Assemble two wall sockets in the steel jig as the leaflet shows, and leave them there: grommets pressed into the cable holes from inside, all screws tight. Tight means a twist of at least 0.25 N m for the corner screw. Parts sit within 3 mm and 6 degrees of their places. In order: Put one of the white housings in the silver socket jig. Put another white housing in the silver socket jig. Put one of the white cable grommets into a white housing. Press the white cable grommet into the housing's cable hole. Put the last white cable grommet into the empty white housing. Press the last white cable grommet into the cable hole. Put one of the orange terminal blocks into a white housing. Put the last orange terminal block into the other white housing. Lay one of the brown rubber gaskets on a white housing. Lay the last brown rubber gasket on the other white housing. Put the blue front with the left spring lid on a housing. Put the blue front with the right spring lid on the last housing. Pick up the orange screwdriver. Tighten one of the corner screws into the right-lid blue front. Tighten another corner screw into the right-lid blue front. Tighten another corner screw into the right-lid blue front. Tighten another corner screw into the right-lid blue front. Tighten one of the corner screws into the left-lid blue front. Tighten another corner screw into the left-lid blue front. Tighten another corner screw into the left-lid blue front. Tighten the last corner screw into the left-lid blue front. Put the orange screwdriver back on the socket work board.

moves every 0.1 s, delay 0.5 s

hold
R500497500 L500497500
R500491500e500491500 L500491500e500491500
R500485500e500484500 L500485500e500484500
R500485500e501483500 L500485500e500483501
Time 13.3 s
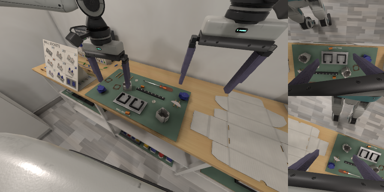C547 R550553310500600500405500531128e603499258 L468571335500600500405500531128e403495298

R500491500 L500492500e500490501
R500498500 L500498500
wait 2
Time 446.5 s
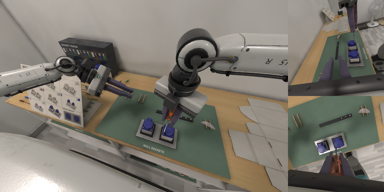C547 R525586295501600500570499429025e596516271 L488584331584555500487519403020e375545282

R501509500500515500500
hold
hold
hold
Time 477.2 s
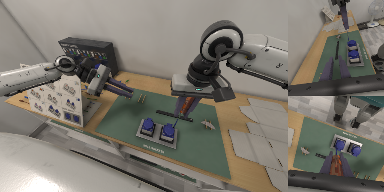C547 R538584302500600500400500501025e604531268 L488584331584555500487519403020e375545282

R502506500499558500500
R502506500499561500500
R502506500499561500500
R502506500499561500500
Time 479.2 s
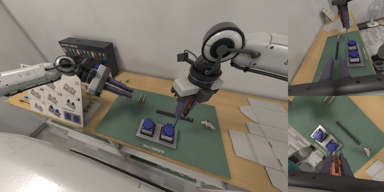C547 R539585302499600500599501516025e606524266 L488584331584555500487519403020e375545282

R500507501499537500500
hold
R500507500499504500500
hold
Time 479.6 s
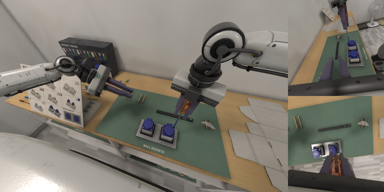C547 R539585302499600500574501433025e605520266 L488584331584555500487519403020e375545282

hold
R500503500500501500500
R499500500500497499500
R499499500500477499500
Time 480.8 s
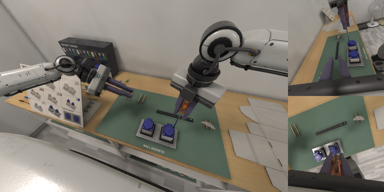C547 R538585302500600500577500436025e604520266 L488584331584555500487519403020e375545282

R501500500500440501500
R501500500500440500500
R500500501500441500500
R499500501500441500500
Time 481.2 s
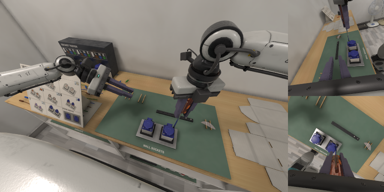C547 R538584302500600500598500520025e605523267 L488584331584555500487519403020e375545282

R500500501500440500500
R500500500500440500500e499502501
R500500500500441500500
R500500500500441500500
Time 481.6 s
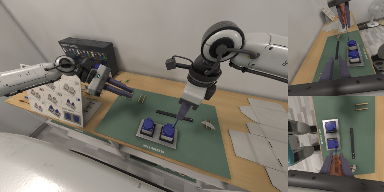C547 R539585302500600500545500589025e605526267 L488584331584555500487519403020e375545282

R500500500500440500500
R499500501500440500500
R499500501500441500500
R499500500500441499500
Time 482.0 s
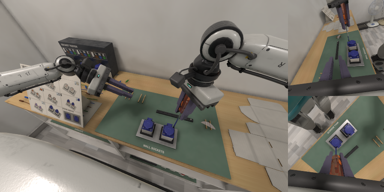C547 R539585302500600500458500591025e605529268 L488584331584555500487519403020e375545282

R500500500500445500500
R500503500500465500500
R500506500500492500500
R500506500500523500500
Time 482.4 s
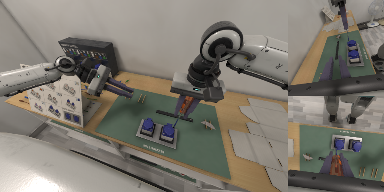C547 R538585302500600500403500523025e604531268 L488584331584555500487519403020e375545282

R501506500500547500500e504497497
R502506500500558501500
R502507501500561501500
R502507501499562500500
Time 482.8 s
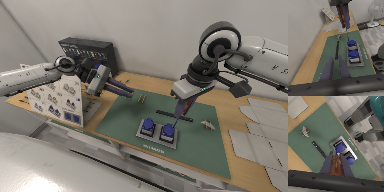C547 R538585302500600500412500452025e604533269 L488584331584555500487519403020e375545282

R502507500499562500500
R501507500499562500500
R501507500499562500500
R501507499499561500500
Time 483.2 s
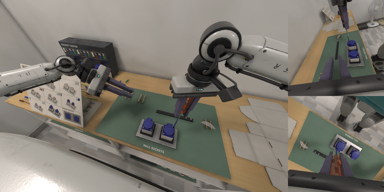C547 R539585302500600500400500505025e604531268 L488584331584555500487519403020e375545282

R501507499499561500500
R500507499499562500500
R500507499499562500500e502496498
R500507500499562500500e502495498
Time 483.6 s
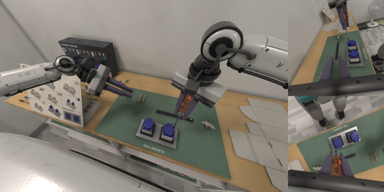C547 R539585303499600499442500582025e605530268 L488584331584555500487519403020e375545282

R500507500499562500500e502496498
R500507500499562500500e502497498
R500507500499561500500e502497498
R500507500499561500500
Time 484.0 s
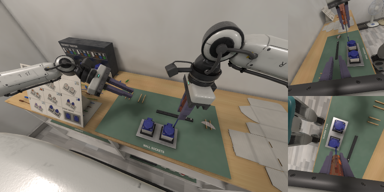C547 R539585302499600499528501596025e605528268 L488584331584555500487519403020e375545282

R500507500499562500500
R499507500499562500500
R499507500499562500500
R500507501499562500500
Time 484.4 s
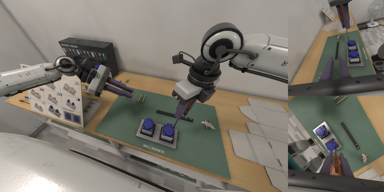C547 R539585302499600499593501538025e605526267 L488584331584555500487519403020e375545282

R500507501499557500500
R500507501500537500500
hold
R500507500500504501500
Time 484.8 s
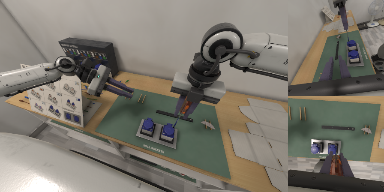C547 R539585302499600500587501451025e605523267 L488584331584555500487519403020e375545282

hold
R500506500
R500503500500501500500
R499500500500497499500
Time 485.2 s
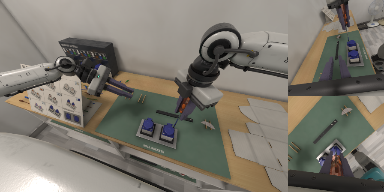C547 R538585302499600500531500405025e605521266 L488584331584555500487519403020e375545282

R499499499501477500500
R500499499501454500500e502502499
R501499500500443500500
R500500500500441500500
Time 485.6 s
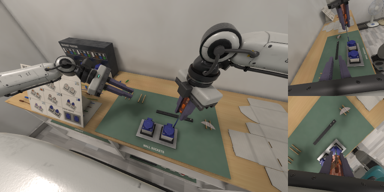C547 R538585302499600500529500404025e605521266 L488584331584555500487519403020e375545282

R500500500500440500500
R501500500500440500500
R500500500500441500500
R500500500500441500500
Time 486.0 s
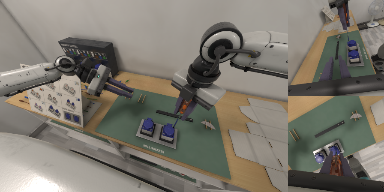C547 R538585302500600500569500428025e605521266 L488584331584555500487519403020e375545282

R501500500500440500500
R500500500500440500500
R500500500500441500500e501503500
R500500501500441500500
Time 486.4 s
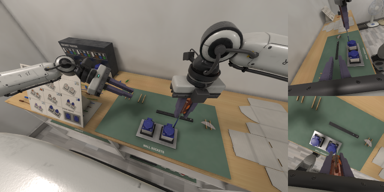C547 R538585302500600500600500509025e605524267 L488584331584555500487519403020e375545282

R500500501500441500500
R500500500500440500500
R500500500500440500500
R500500501500440500500
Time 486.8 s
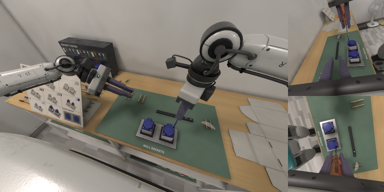C547 R538585302500600500555500584025e605527268 L488584331584555500487519403020e375545282

R500500501500441500500
R500500500500441500500
R499500500500441500500
R499500500500440500500
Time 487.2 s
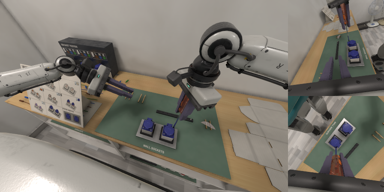C547 R539585302500600500468500595025e604529268 L488584331584555500487519403020e375545282

R499500500500440499500e501492499
R500500500500445500500e501486498
R500503500500466500500
R500507500500492500500
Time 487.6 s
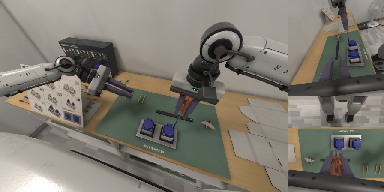C547 R538585302500600500406500535025e604532268 L488584331584555500487519403020e375545282

R500506500500523500500
R501507501500547500500
R502507501500559501500
R502507501500561501500
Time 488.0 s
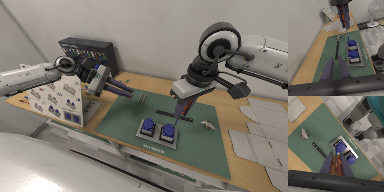C547 R538585302500600500411500454025e604530268 L488584331584555500487519403020e375545282

R502507501499561500500
R501507501499562500500e502497498
R501507500499562500500e503495497
R501507499500562500500
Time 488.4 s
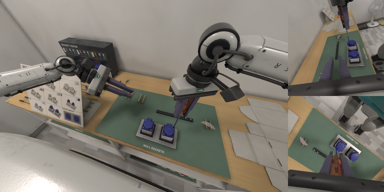C547 R538585302500600500400500494025e604529268 L488584331584555500487519403020e375545282

R501507499499562500500
R501507500499561500500
R500507500499561500500
R500507499499562500500
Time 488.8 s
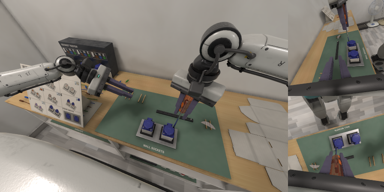C547 R539585303499600499433500574025e605527268 L488584331584555500487519403020e375545282

R500507499499562500500
R500507500499562500500e501494498
R500507500499561500500
R500507500499561500500
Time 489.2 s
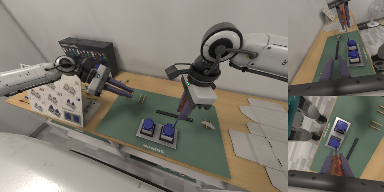C547 R539585302499600499516501599025e605525267 L488584331584555500487519403020e375545282

R500507500499562500500
R500507500499562500500
R499507500500562500500
R499507500500561500500e501492497
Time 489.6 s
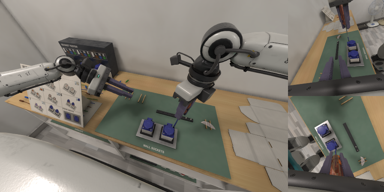C547 R539585302499600499588501548025e605522266 L488584331584555500487519403020e375545282

R500507501499561500500e499492498
R500507501499558500500e500494498
R500507501500537500500
R500507500500514500500
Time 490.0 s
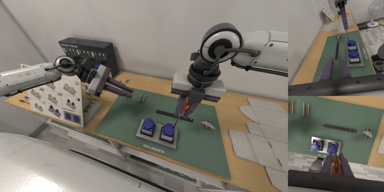C547 R539585302499600499592501461025e605519266 L488584331584555500487519403020e375545282

hold
hold
R500503500
R499500499501498499500
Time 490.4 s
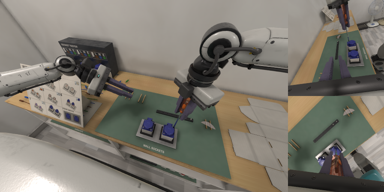C547 R539585302499600499534500406025e604515265 L488584331584555500487519403020e375545282

R499499499501477499500
R499499500500453500500
R500500500500443500500
R501500500500441500500
R501500499500440500500
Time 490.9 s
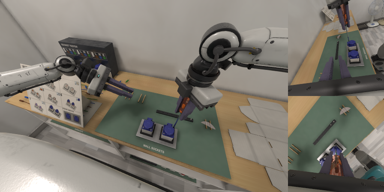C547 R538585302499600499529500404025e604514265 L488584331584555500487519403020e375545282

R501500500500441500500e501506501
R500500500500441501500
R500500500500441501500
R501500500500440500500
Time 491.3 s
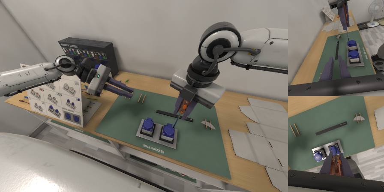C547 R538585302500600500577500436025e604517266 L488584331584555500487519403020e375545282

R501499501500440500500
R500500501500441500500
R500500500500441500500e500504501
R500500500500440500500
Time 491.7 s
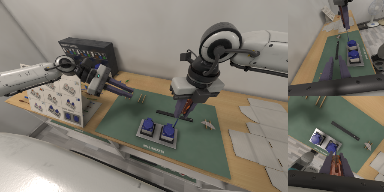C547 R538585302500600500598500520025e605520266 L488584331584555500487519403020e375545282

R500500501500440500500
R500500501500441500500
R500500500500441500500
R499500500500440500500
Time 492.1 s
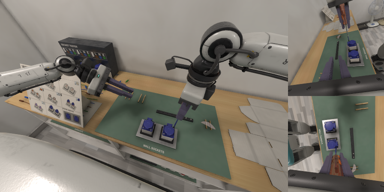C547 R539585302500600500545500589025e605524267 L488584331584555500487519403020e375545282

R499500501500440500500e499502501
R499500501500441500500
R500500500500441500500
R500500500500440500500
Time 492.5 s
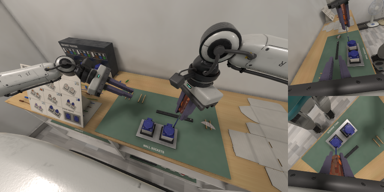C547 R539585302500600500458500591025e605527267 L488584331584555500487519403020e375545282

R499500500500444500500
R499504500500466500500
R500507500500492500500
R501506500501523500500
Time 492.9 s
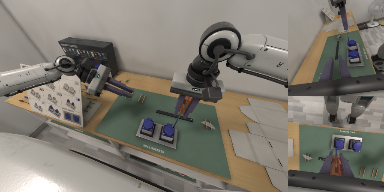C547 R538585302500600500403500524025e604528268 L488584331584555500487519403020e375545282

R501506500500548500500
R502507501500559501500
R502507501499561501500e505497496
R502507501499561501500
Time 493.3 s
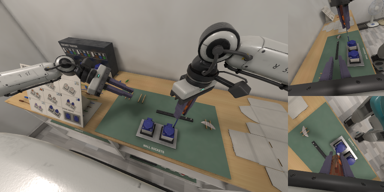C547 R538585302500600500412500452025e604531269 L488584331584555500487519403020e375545282

R502507500499562500500
R501507500499562500500
R501507500499562500500
R501507500500561500500
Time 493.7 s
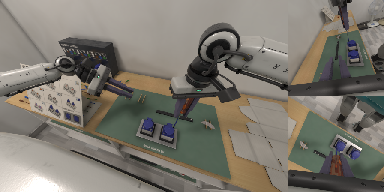C547 R539585302500600500400500506025e604530268 L488584331584555500487519403020e375545282

R501507499500561500500
R501507499499562500500
R500507500499562500500e502496498
R500507500499562500500e501493498
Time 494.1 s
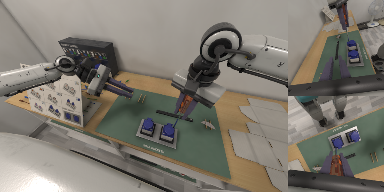C547 R539585303499600499442500582025e605528268 L488584331584555500487519403020e375545282

R500507500499562500500
R500507500499562500500
R500507500499562500500
R500507500499561500500
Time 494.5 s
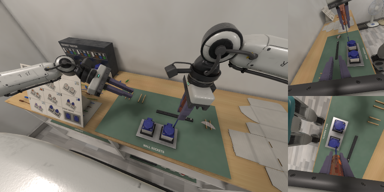C547 R539585302499600499528501596025e605526267 L488584331584555500487519403020e375545282

R500507500499561500500
R500507500500562500500
R500507500499562500500e500493498
R500507501499562500500e500492498
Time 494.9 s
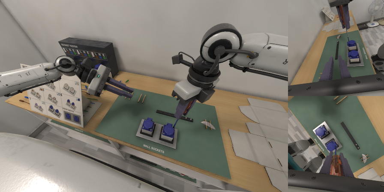C547 R539586302499600499593501538025e605523267 L488584331584555500487519403020e375545282

R500507501499558500500e499494499
R500507501500537500500
hold
R500507500500504501500
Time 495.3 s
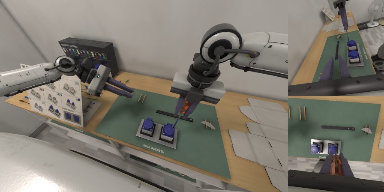C547 R539586302499600500587501451025e605520266 L488584331584555500487519403020e375545282

hold
hold
R500503500500501500500
R499500500501497499500
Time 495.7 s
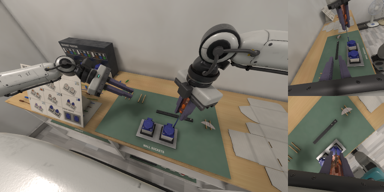C547 R538586302499600500531500405025e604517266 L488584331584555500487519403020e375545282

R499499500501478499500
R500499500500457500500
R500499499500446500500
R500500499500444500500
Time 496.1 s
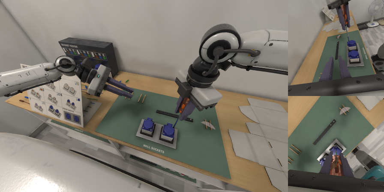C547 R538586302499600500529500404025e604517265 L488584331584555500487519403020e375545282

R501500500500444500500
R501500500500445501500
R501500500500445500500
R501500500500444500500e500504501
